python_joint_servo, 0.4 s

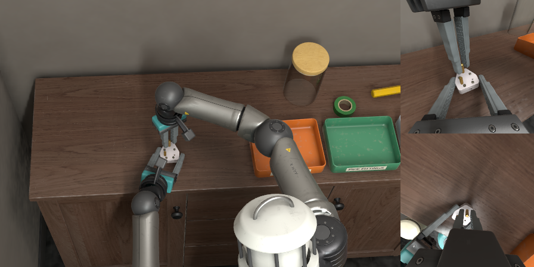R joints 75 38 -74 61 -103 90 -142, 519 -266 45, 0 0 -100, -29 -96 0, 15. L joints 41 -7 -51 61 54 -36 148, 500 -247 16, 37 -80 -47, -91 -42 0, 55. Torso joints 176. Camera -55 369 1631, 29 -39 -87, -76 -65 4
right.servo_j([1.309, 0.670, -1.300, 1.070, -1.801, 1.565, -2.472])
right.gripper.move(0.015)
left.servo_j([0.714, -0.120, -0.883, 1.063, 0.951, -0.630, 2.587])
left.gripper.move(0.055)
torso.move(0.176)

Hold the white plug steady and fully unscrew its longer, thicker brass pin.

right.servo_j([1.300, 0.668, -1.281, 1.070, -1.813, 1.573, -2.084])
left.servo_j([0.715, -0.121, -0.883, 1.062, 0.950, -0.630, 2.588])
left.gripper.move(0.045)
